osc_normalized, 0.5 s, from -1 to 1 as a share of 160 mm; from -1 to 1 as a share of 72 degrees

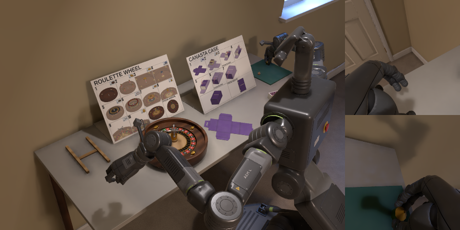R 456 -792 805, 0 0 -100, 62 -78 0, 18, tips 15 30 124, 24 62 125, 6 64 125, -10 40 60, -21 40 54. L 439 540 927, 37 -14 -92, -36 -93 0, 44, tips 15 -17 124, 24 -76 125, 6 -76 125, -10 -40 66, -21 -38 59. Base. Camera -211 1104 1824, 48 -64 -60, -80 -60 1

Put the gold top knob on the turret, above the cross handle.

[-0.109, 0.418, 0.214, 0.004, -0.004, 0.085, 0.93, 0.000, 0.000, 0.000, 0.000, 0.000, 0.000, 0.000, 0.000, 0.000, 0.001, 0.010, -0.019, -0.004, 0.012, -0.024, 0.000, 0.000, 0.000, 0.000, 0.000, 0.000, 0.09, 0.000, 0.000, 0.000, 0.000, 0.000, 0.000, 0.000, 0.000, 0.000, 0.000, 0.000, 0.000, 0.000, 0.000, 0.000, 0.000, 0.000, 0.000]
